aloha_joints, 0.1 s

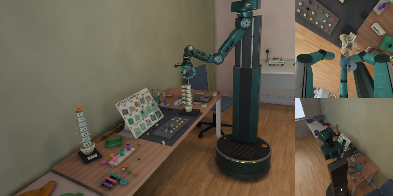R joints 53 34 88 33 -96 136, 430 -359 326, 1 2 -100, -100 -5 -1, 44, tips 0 -35 141, 23 13 136, -25 14 137. Torso joints 820. Base. Camera 2102 433 841, -76 -56 -33, -56 82 -12
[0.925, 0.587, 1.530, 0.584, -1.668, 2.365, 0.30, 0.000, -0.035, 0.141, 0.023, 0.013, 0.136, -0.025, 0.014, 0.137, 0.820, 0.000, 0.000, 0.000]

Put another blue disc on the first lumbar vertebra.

[0.919, 0.590, 1.516, 0.572, -1.666, 2.362, 0.19, 0.000, -0.035, 0.141, 0.019, 0.011, 0.134, -0.021, 0.011, 0.135, 0.820, 0.000, 0.000, 0.000]
